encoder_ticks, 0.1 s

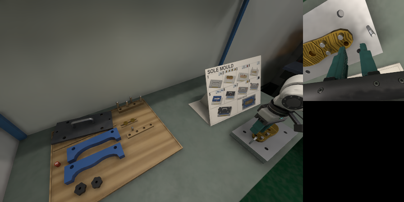R joints 117 100 -115 123 85 -63 27, 496 -417 87, 0 0 -100, 36 93 0, 27. Torso joints 461. Base. Head -35 42. Camera 511 147 539, 61 -42 -67, -57 -82 0
3375,3191,735,3452,3010,1331,2357,27,461,0,0,2048,1651,2527

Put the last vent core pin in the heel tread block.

3288,3181,746,3442,3014,1317,2434,27,463,0,0,2048,1652,2527
